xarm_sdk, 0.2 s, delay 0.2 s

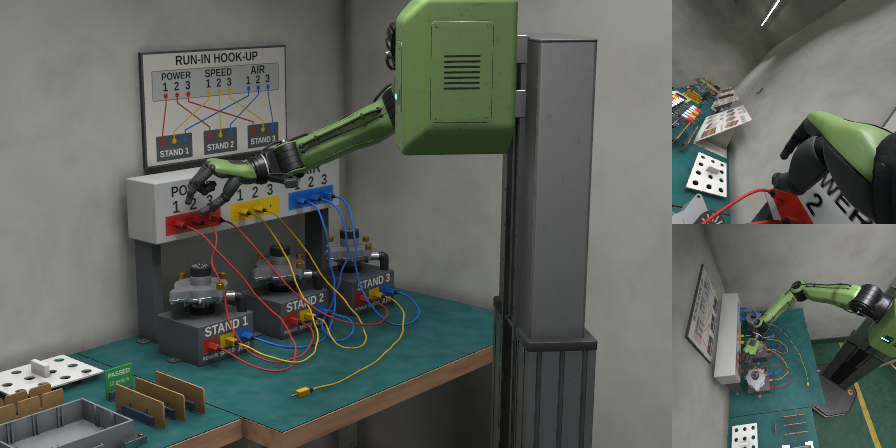R 489 -488 310, 66 14 -74, 68 31 66, 13, tips 15 28 124, 15 66 126, 7 44 74, -10 40 66. Base. Camera 329 1687 733, -6 -98 -21, -100 6 -1
arm.set_servo_cartesian([489.2, -488.0, 309.9, 138.1, 5.9, 108.9])
arm.set_gripper_position(111)
arm.move_thumb(14.6, 27.6, 124.1)
arm.move_index(15.0, 66.4, 125.9)
arm.move_middle(6.7, 43.9, 73.7)
arm.move_ring(-9.8, 40.2, 65.9)
base.move(0.0, 0.0, 0.0)

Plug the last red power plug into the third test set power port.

arm.set_servo_cartesian([435.0, -540.1, 301.5, 133.5, 22.9, 117.8])
arm.set_gripper_position(108)
arm.move_thumb(14.8, 27.6, 124.1)
arm.move_index(14.9, 66.1, 125.9)
arm.move_middle(6.5, 43.2, 73.4)
arm.move_ring(-9.8, 40.2, 66.0)
base.move(0.1, 0.0, 0.0)
